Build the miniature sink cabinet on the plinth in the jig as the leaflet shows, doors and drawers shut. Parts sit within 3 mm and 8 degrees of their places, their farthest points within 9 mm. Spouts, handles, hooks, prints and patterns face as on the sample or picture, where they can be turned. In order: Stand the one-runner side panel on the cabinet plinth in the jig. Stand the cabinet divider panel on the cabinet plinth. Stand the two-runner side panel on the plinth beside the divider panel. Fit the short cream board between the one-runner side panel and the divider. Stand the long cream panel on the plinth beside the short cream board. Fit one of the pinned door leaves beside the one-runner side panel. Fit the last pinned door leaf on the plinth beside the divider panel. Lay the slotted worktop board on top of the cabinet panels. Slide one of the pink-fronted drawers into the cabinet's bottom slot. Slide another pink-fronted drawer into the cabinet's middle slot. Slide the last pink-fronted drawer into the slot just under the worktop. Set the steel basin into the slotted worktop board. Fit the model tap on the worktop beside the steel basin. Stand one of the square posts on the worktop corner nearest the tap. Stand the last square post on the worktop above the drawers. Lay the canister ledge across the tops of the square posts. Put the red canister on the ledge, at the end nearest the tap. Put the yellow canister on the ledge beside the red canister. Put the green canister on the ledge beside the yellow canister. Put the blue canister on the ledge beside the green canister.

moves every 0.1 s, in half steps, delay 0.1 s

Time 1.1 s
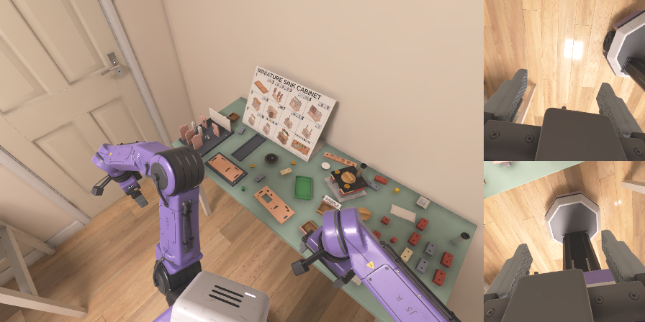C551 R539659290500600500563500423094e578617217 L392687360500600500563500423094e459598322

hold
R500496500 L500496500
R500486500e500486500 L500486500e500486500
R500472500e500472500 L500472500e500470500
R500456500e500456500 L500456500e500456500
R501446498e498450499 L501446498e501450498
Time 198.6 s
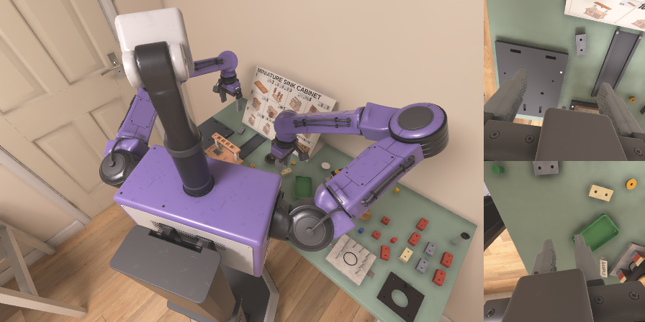C551 R529681383500600500569501572028e585589333 L475678475500600500573500431094e422607412

R604526437e566562380
R607526436e555576369
R606526437e544598360
R602524438
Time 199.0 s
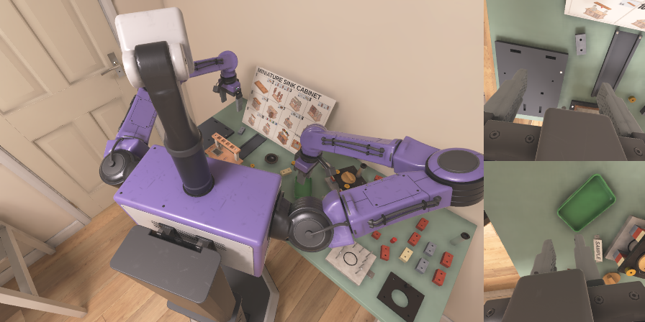C551 R548686372499600500569501572028e597601311 L475678475500600500573500431094e422607412

R590522444e505686360
R582522448e478702375
R578522451e453676398
R593524443
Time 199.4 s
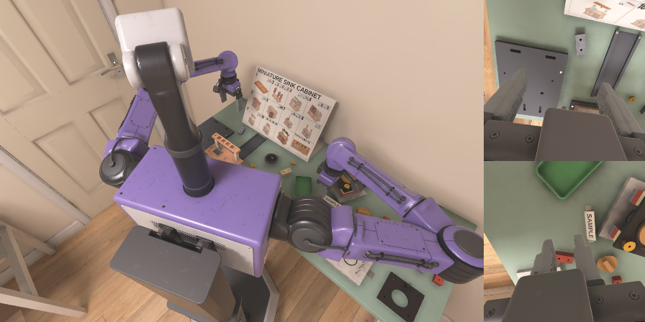C551 R564690361499600501569500573028e599633285 L475677475500600501573500431094e422607412

R603526438
R608526434499500497500
R610528433e429564438
R609526432e435554454
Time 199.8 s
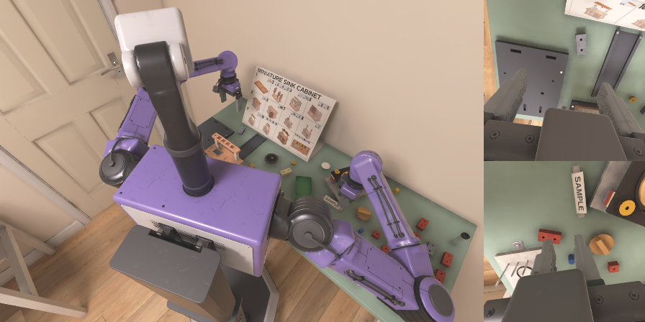C551 R582694351499600500569500573028e586654268 L475678475500600500573500431094e421607412

R608528434e446544470
R606526433e463520475
R605526435e475510482
R605526435e488494484
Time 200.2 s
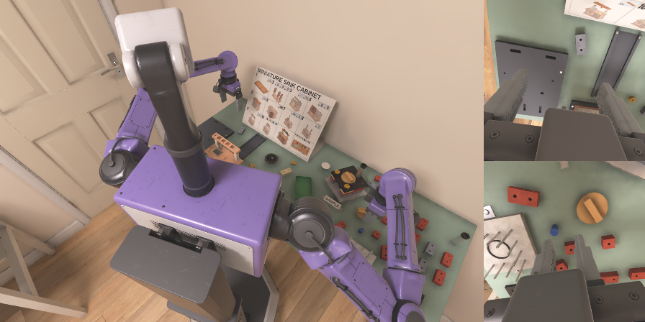C551 R601699339499600501569500573028e575662261 L475677475500600500573500431094e422607412

R598528440e493496490
R578534451
R554540467e496504498
R530540481e499496497
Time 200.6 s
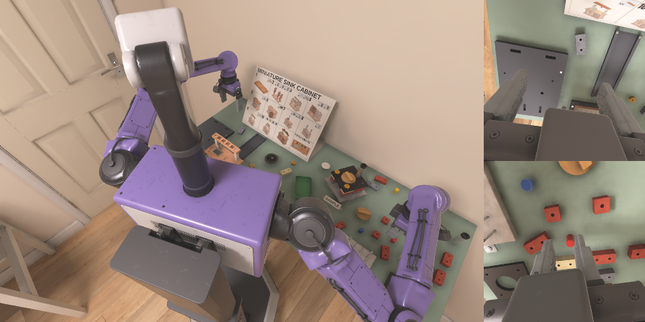C551 R619704328499600500569500573028e573662259 L475677475500600501573500431094e422607412

R513534490
R504520495
hold
hold
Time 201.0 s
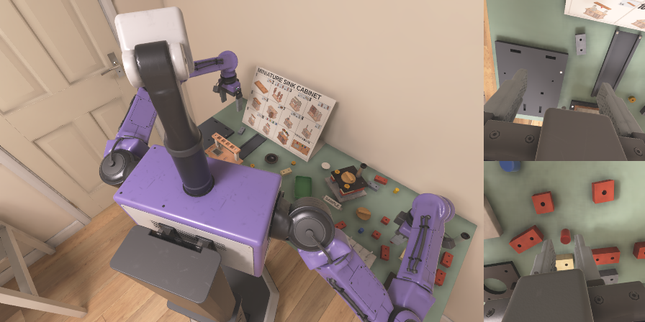C551 R622710326500600500569500573028e573662259 L475677475500600501573500431094e422607412

hold
R499510502
R500520504
R498526504
R499526502
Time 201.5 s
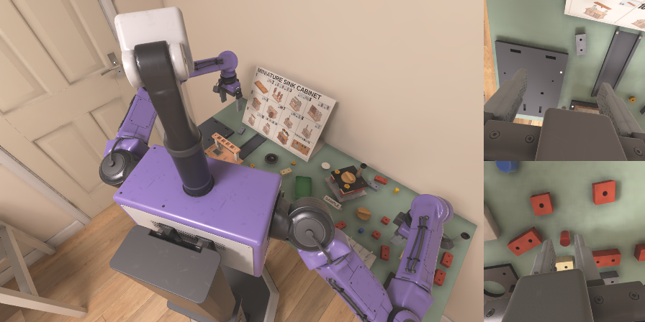C551 R623712326500600500569500573028e573663259 L475677475500600501573500431094e422607412

R500518500e503496499
Re503494497
hold
R498500499500502500473
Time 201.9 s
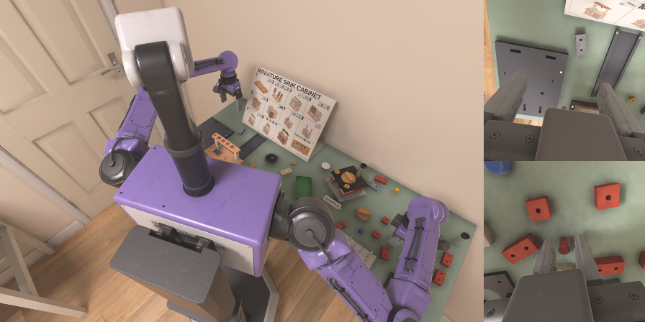C551 R623715326500600500569500573028e573663259 L475677475500600501573500431094e422607412

hold
R500500500
hold
hold
hold
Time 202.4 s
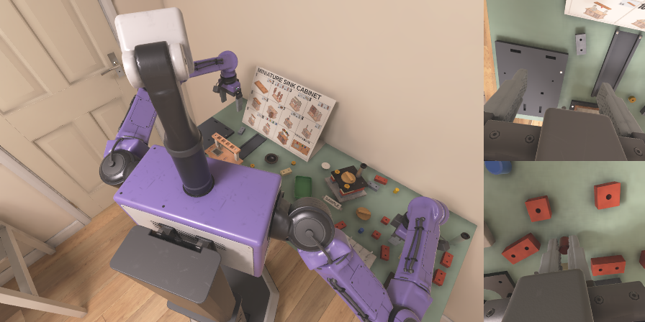C551 R623715326500600500569500572014e573662259 L475677475500600501573500431094e422607412

R500486500
R497472503
R485454509e509482495
R469446517e511478494
R444448534e513476495
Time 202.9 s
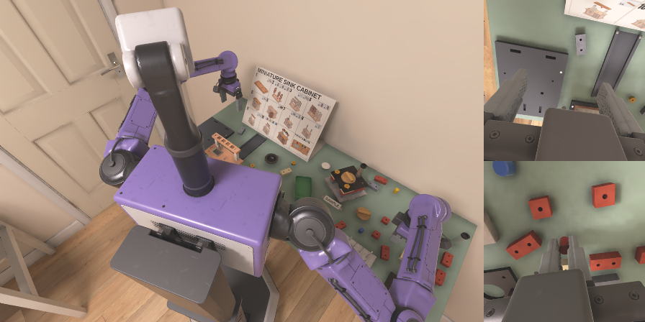C551 R622711327500600500569500572014e574661258 L475677475500600500573500431094e422607412

R423458547e518474499
R405468557e524472506
R397472562e529472513
R394472563e538468523
